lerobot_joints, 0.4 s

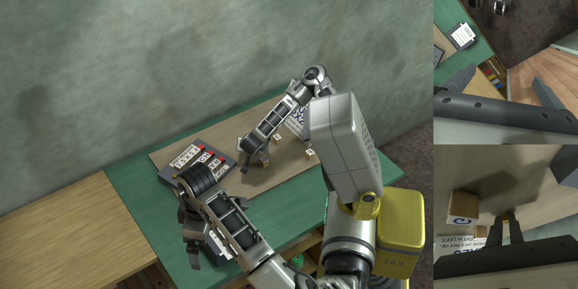R joints 98 66 -126 116 -126 94 -37, 371 -434 31, 4 -64 -76, 100 6 0, 14. L joints -22 144 55 82 139 -110 38, 372 233 448, 0 0 -100, 0 100 0, 110. Torso joints 383. Base. Camera 160 836 1453, 18 -65 -74, -97 -23 -4
{"right_j1.pos": 98.0, "right_j2.pos": 65.7, "right_j3.pos": -125.9, "right_j4.pos": 115.6, "right_j5.pos": -125.8, "right_j6.pos": 94.3, "right_j7.pos": -36.9, "right_grip.pos": 12, "left_j1.pos": -21.6, "left_j2.pos": 143.8, "left_j3.pos": 54.9, "left_j4.pos": 82.1, "left_j5.pos": 139.1, "left_j6.pos": -109.7, "left_j7.pos": 37.5, "left_grip.pos": 100, "t1.pos": 383.4, "forward.pos": 0.0, "left.pos": 0.0, "turn_left.pos": 0.0}

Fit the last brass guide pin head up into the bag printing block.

{"right_j1.pos": 102.8, "right_j2.pos": 68.1, "right_j3.pos": -117.5, "right_j4.pos": 118.7, "right_j5.pos": -115.6, "right_j6.pos": 92.1, "right_j7.pos": -36.7, "right_grip.pos": 0, "left_j1.pos": -21.6, "left_j2.pos": 143.8, "left_j3.pos": 54.9, "left_j4.pos": 82.1, "left_j5.pos": 139.1, "left_j6.pos": -109.8, "left_j7.pos": 37.5, "left_grip.pos": 100, "t1.pos": 383.4, "forward.pos": 0.1, "left.pos": 0.0, "turn_left.pos": 0.0}
